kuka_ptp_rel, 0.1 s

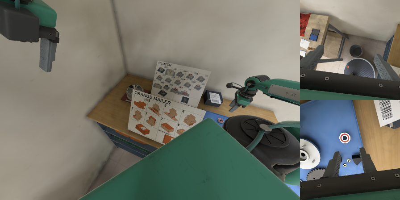R joints 76 124 -99 109 -89 68 -46, 197 -704 152, 0 0 -100, 52 -86 0, 41. L joints 151 15 -106 106 133 -115 -67, 378 99 589, 10 59 -80, 64 -66 -40, 110. Torso joints 775. Base. Head -30 49. Camera 120 -42 683, 57 -33 -75, -50 -87 0

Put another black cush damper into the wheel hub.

R: PTP_REL {A1 1.46, A2 1.42, A3 -2.08, A4 -2.73, A5 -0.05, A6 -0.37, A7 -0.97}
L: PTP_REL {A1 -0.30, A2 -0.02, A3 -0.19, A4 0.70, A5 -0.12, A6 0.69, A7 0.50}
SET_torso({t1 6.1})
